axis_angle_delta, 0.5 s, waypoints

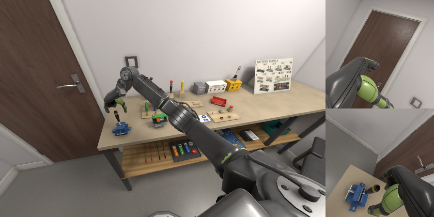R 613 7 1007, 4 0 -100, 36 93 1, 53, tips 15 0 124, 15 93 126, 6 44 74, -10 40 66, -21 39 59. L 413 274 1334, 78 -61 -16, -62 -68 -40, 96, tips 15 12 123, 21 -106 124, 4 -106 125, -13 -107 122, -28 -104 102. Base. Head -25 39. Camera 101 -33 1389, 70 -32 -63, -42 -91 0

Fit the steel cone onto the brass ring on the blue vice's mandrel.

right position: -1.9 -9.0 3.0; rotation: -0.06 -0.76 -0.65 19.5; gripper: 2.3; thumb: 0.0 2.1 0.0; index: 0.0 -2.0 0.0; middle: 0.0 0.0 0.0; ring: 0.0 0.0 0.1; little: 0.0 0.0 0.0
left position: 0.0 -0.1 0.0; rotation: 0.74 -0.67 0.07 0.1
base: 0.0 0.0 0.0
